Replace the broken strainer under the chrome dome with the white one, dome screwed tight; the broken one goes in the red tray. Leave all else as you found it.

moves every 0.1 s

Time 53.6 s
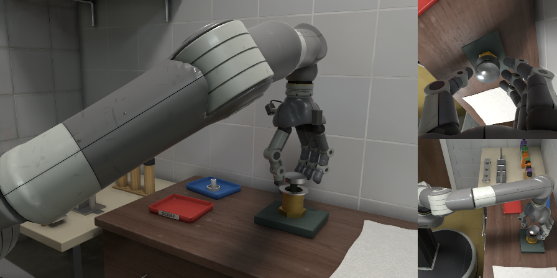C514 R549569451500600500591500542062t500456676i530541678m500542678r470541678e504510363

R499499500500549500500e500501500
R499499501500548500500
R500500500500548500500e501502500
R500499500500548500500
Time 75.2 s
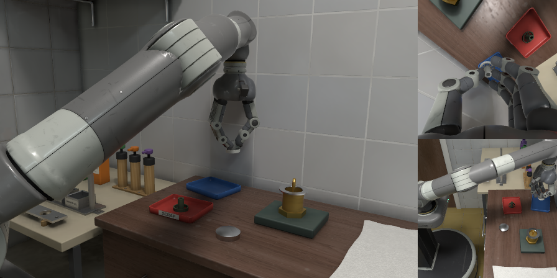C514 R517557488500600500401500485012t500483675i530515677m500518678r470515677e490506395

R532497462500499500500e512494469
R532499462499499500500e510495471
R532500461499499500500e509496472
R533500461e508497472
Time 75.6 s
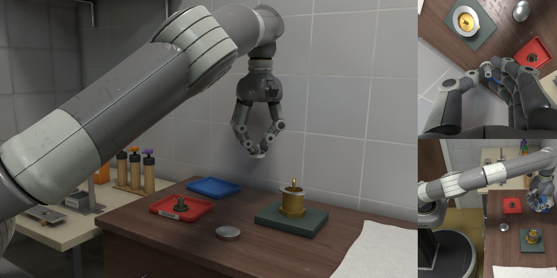C514 R532556471500600500401500483012t500483675i530515677m500518678r470515677e495504381

R533500461500499500500e507497474
R530500464e505498477
R527501468499499500500e505500481
R520505476
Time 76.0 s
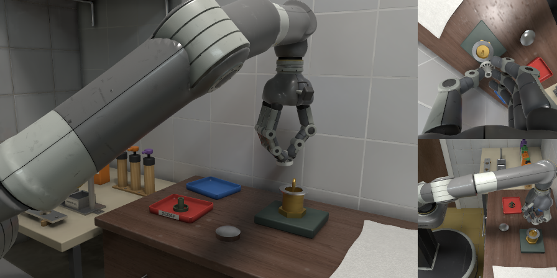C514 R545556455500600500402500481012t500483675i530515677m500518678r470515677e498503370

R513510485
R506512493
R501512498
hold
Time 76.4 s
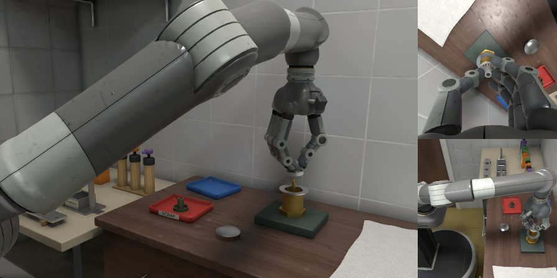C514 R549561451500600500402500481012t500483675i530515677m500518678r470515677e500504367

R500502500
R500500500
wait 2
R500500500
R500501500
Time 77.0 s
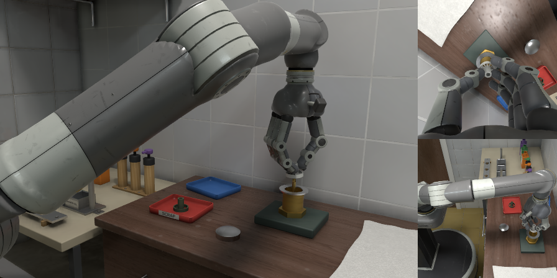C514 R549562451500600500402500481012t500483675i530515677m500518678r470515677e500504367

R500504500
R500505500
R500505500
R500505500
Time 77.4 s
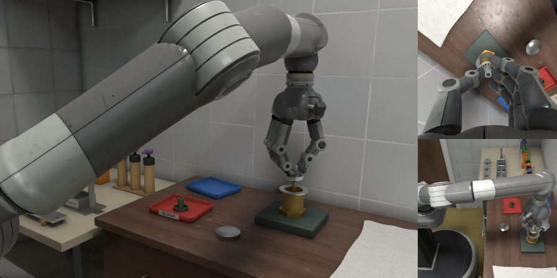C514 R549564451500600500402500481012t500483675i530515677m500518678r470515677e500505366

R500505499
R500505499
R500505500
R500506501
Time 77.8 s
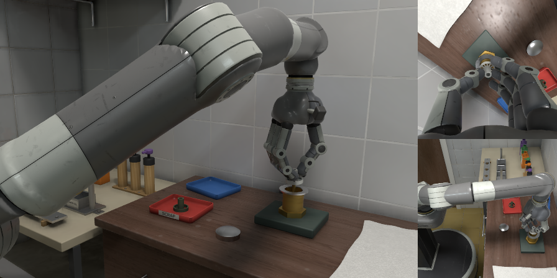C514 R549566451500600500402500481012t500483675i530515677m500518678r470515677e501506365

R500506500
R500505500
R500505500
R500505500
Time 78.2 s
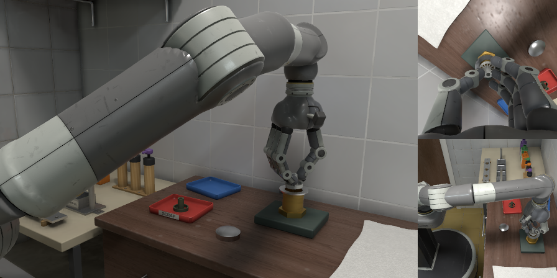C514 R549569451500600500402500481012t500483675i530515677m500518678r470515677e501507365

R500505500
R499505500
R499505500
R499505500e504506497
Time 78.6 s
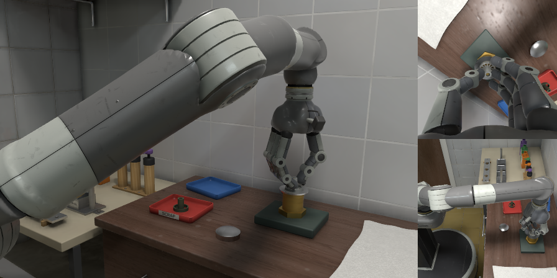C514 R549571451500600500402500481012t500483675i530515677m500517678r470515677e502507365

R500506500t500503500e504507497
R500506500e501503498
hold
Rm500495498r500499500
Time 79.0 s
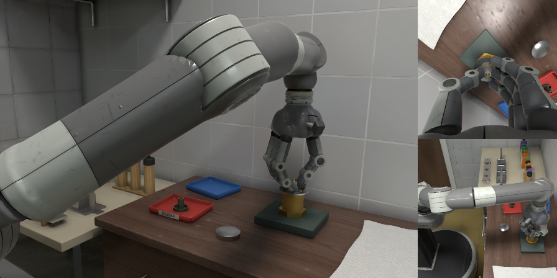C514 R549573451500600500402500481012t500482676i530515677m500517678r470515677e503509364

Ri500499500
hold
Rt500503499m500496499
Rt500501500m500499500
Rt500499500i500502500m500501500r500501500
Rt500498500i500503500m500502500r500503500
Rt500496500i500505500m500504500r500505500
Rt500495500i500505500m500505500r500506500
Rt500491500i500507501m500505500r500507501
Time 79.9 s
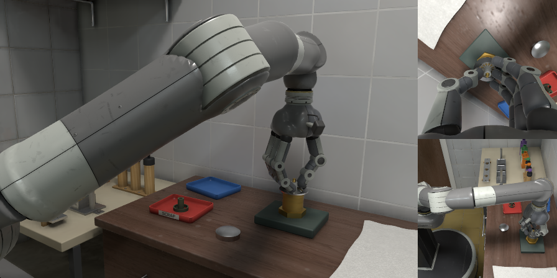C514 R549573451500600500402500481018t500479676i530518677m500521678r470518677e503509364

Rt500491500m500503500
hold
Rt500495500i500502500
Rr500501500
